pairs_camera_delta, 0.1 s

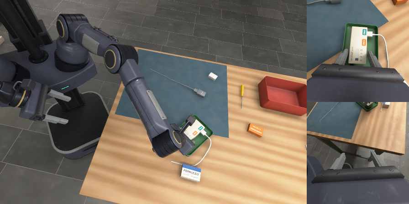R -310 27 617, 63 32 71, 13 86 -49, 80. L 133 141 725, 42 8 90, 64 67 -36, 62. Camera 708, 6 -52 -85

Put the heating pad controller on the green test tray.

R: position x=+0 y=+0 z=+0 rotation rx=+0.0 ry=+0.1 rz=+0.0 | L: position x=-1 y=-11 z=-22
